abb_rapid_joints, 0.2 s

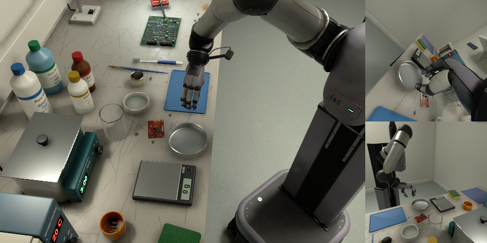R joints 133 4 -56 129 -86 84 22, 349 -307 956, 18 14 -97, 79 57 22, 26, tips 13 21 104, 18 58 105, 3 61 105, -10 61 102. Torso joints 777. Camera 784 201 1671, -39 -51 -77, -79 61 0
MoveAbsJ [132.7,4.1,-56.3,128.8,-86.4,84.2,22.3], vmax, fine, tool0;
g_MoveTo 25.7;
Set_thumb [12.8,21.1,104.0];
Set_index [17.6,58.0,105.3];
Set_middle [3.4,60.7,105.1];
Set_ring [-10.5,61.2,102.3];
Set_torso [776.6];

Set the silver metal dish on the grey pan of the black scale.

MoveAbsJ [127.8,7.9,-49.9,128.0,-82.7,83.4,14.3], vmax, fine, tool0;
g_MoveTo 29.6;
Set_thumb [12.2,18.0,104.8];
Set_index [17.6,60.6,105.1];
Set_middle [3.4,60.2,105.1];
Set_ring [-10.5,61.1,102.3];
